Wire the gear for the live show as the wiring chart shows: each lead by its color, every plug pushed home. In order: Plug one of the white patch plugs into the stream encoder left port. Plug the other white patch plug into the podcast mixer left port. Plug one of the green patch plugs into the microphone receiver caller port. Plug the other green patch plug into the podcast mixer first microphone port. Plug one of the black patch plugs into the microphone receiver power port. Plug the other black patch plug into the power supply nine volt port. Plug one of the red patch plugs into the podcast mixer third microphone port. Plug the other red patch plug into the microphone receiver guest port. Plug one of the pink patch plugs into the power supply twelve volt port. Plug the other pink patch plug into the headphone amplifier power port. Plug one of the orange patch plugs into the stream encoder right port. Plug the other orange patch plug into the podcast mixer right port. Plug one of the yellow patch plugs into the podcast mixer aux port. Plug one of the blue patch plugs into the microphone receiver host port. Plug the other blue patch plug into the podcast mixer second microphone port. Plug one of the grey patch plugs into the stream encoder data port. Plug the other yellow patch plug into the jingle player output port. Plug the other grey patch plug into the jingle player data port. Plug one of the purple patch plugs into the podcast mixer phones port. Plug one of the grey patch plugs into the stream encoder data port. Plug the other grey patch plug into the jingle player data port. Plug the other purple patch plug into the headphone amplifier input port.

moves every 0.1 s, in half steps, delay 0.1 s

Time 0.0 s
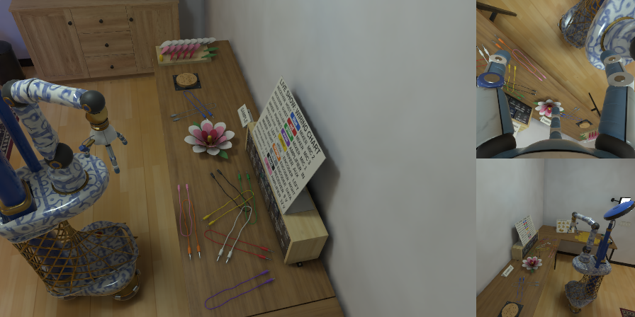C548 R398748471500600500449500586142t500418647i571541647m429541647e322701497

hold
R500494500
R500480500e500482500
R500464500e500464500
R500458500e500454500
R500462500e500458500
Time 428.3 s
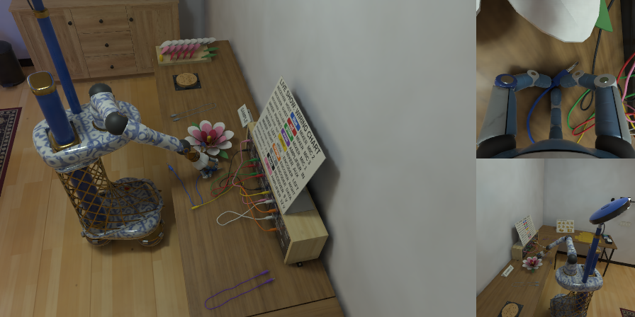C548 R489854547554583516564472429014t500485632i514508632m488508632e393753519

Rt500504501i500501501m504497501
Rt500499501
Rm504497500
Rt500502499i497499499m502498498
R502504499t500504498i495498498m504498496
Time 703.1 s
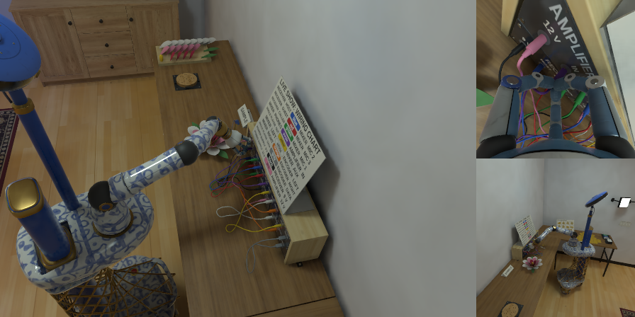C548 R532824558566574510549467419000t500490633i504502630m492505634e467750479

R520502500
R520502500
hold
hold
R508500499t500509494i493497494m513493489
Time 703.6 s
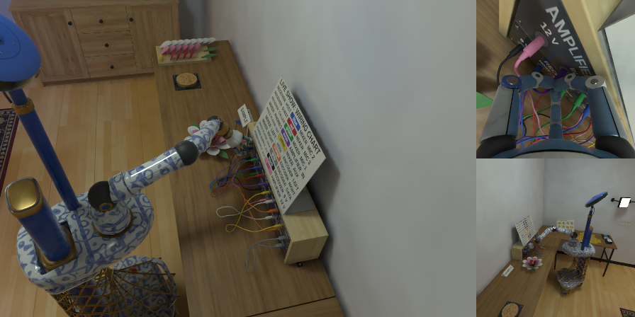C548 R533825558566574509548467419000t500489633i504502630m492505634e467751479

R503500497t500496501i506504503m499501499
Rt500481505i522514509m482510505
R499500498t500478505i528517509m475514506
R486494497t500479504i525515507m477513505
R473482492500500500500t500489501i521511504m488507502e502482484
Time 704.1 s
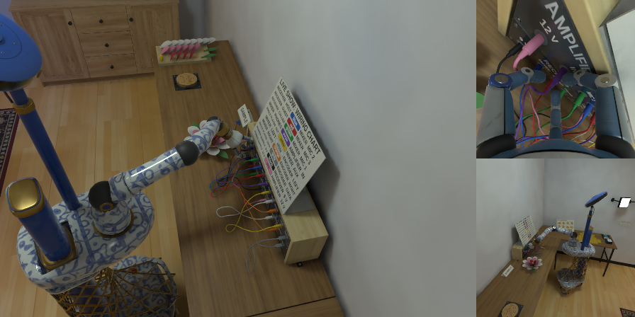C548 R531824557567574509548467419045t500468638i523514637m472517639e467749479

R453470487500500504500i517509502
R434464482498500512500i510505501
R419454482497500514500i499500500
R415448479496500517500i495497500
R420440479496500517500
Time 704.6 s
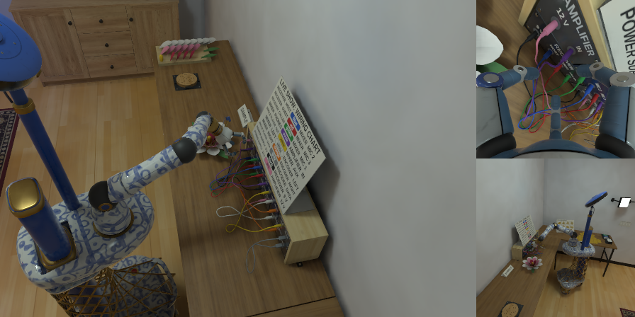C548 R514815553560579509551470419061t500463638i536521640m467519640e465737472

R425432482496500517500t500499501
R432424483495502515500e481454475
R437420485496502512500t500499501
R447424488498500510500
R452430490498500510500
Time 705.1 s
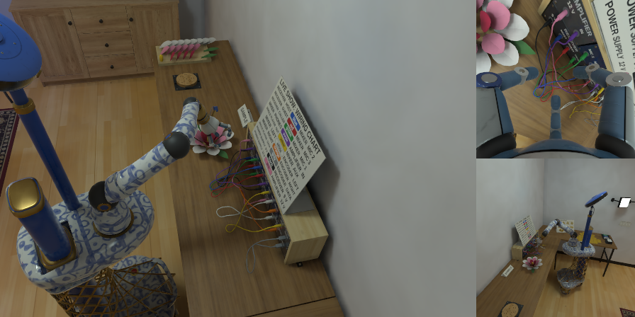C548 R497796549552585507554474420060t500462640i533519640m467519640e460725465

R464446491
R475462493498500505500
R486480497
hold
hold
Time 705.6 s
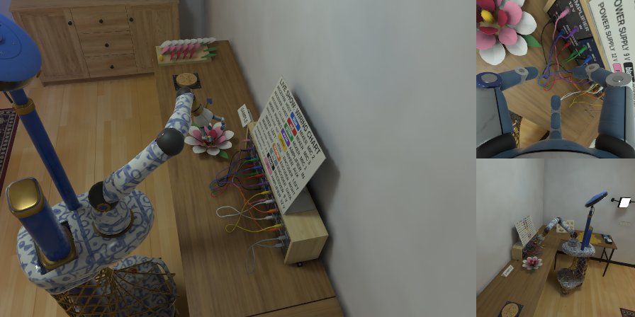C548 R492787548548587506555476420060t500462640i533519640m467519640e457720463

hold
hold
hold
hold
hold
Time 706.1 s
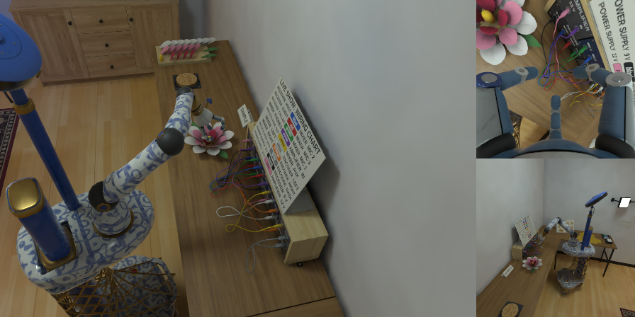C548 R492787548548587506555476420060t500462640i533519640m467519640e457720463

hold
hold
hold
hold
hold
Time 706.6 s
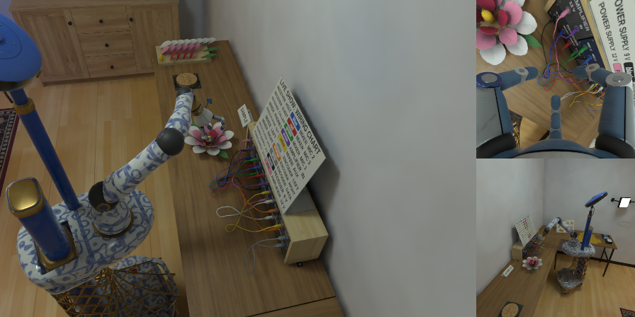C548 R492787548548587506555476420060t500462640i533519640m467519640e457720463

done
